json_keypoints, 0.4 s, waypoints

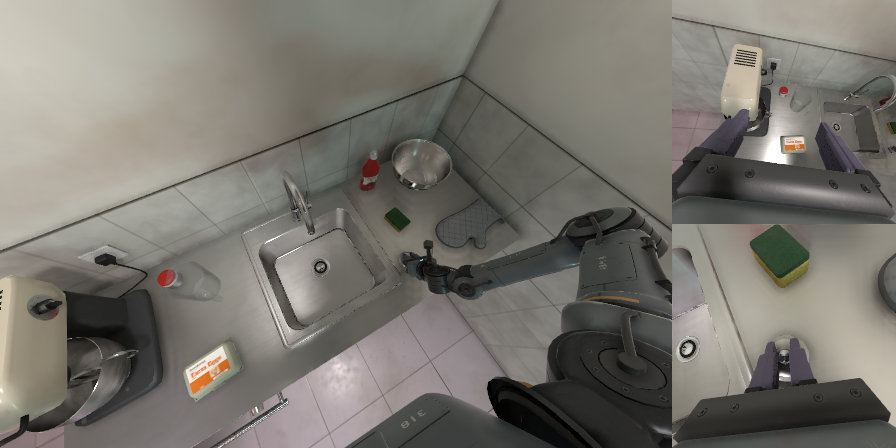R 336 -406 943, 59 -16 -79, -26 -97 0, 19. L 273 513 1494, 71 -9 -70, -7 -100 5, 94. Base. Head -27 63. Camera 216 -28 1784, 40 -20 -89, -45 -89 0
{"right": {"points": [264.7, -386.8, 1038.2, 340.8, -387.3, 943.4, 330.6, -425.0, 943.5]}, "left": {"points": [188.7, 523.7, 1578.0, 269.3, 456.6, 1496.5, 277.3, 570.2, 1490.6]}, "base": [0.0, 0.0, 0.000], "head": [-0.467, 1.106]}

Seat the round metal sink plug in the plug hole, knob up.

{"right": {"points": [285.8, -353.9, 1090.1, 359.7, -360.7, 995.3, 355.3, -380.2, 995.4]}, "left": {"points": [188.8, 523.5, 1577.7, 269.4, 456.3, 1496.2, 277.4, 569.9, 1490.2]}, "base": [-0.2, 0.0, 0.001], "head": [-0.465, 1.106]}
